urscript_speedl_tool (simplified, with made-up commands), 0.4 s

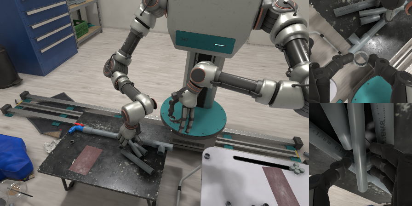R -108 711 605, -14 97 22, -77 3 -64, 30, tips 0 -24 145, 23 23 147, 0 23 147, -23 23 147. L 95 542 593, -42 90 -10, -48 -13 87, 22, tips 0 22 145, 23 -80 144, 0 -18 147, -23 -79 144. Base. Camera 1058, 1 62 79, 100 -2 0

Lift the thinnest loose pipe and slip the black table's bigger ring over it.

right: speedl(in_tool([0.000, 0.001, 0.009, 0.00, 0.00, 0.00]), a=5)
right: rq_move(220)
right: set_thumb([0.000, 0.018, 0.000])
right: set_index([0.000, -0.020, 0.002])
right: set_middle([0.000, -0.020, 0.002])
right: set_ring([0.000, -0.016, 0.002])
left: speedl(in_tool([0.000, 0.000, 0.000, 0.00, 0.00, 0.00]), a=5)
left: rq_move(242)
left: set_thumb([0.000, 0.000, 0.000])
left: set_index([0.000, 0.000, 0.000])
left: set_middle([0.000, 0.000, 0.000])
left: set_ring([0.000, 0.000, 0.000])
set_base([0.000, 0.000, 0.000])
